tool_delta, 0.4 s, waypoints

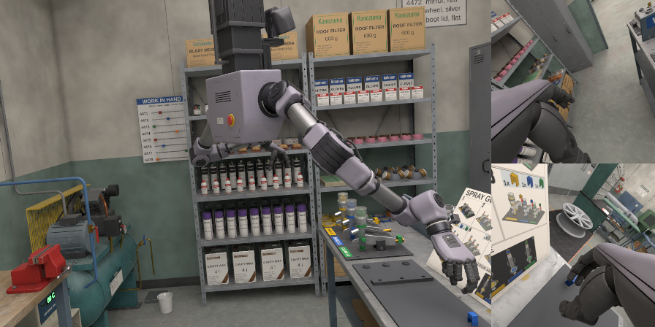R 534 499 1007, 0 100 0, 22 0 -98, 34, tips 15 22 124, 23 71 125, 5 71 125, -11 40 66, -27 38 59. L 152 301 2064, 0 100 0, -86 0 -51, 96, tips 15 12 123, 26 -105 124, 5 -106 125, -16 -106 122, -40 -102 103. Base. Camera 583, -1 13 99, 100 8 0

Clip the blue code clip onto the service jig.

R485559508499500529501t500500500i500500500m500500500r500500500l500500500 L499500500500500500500
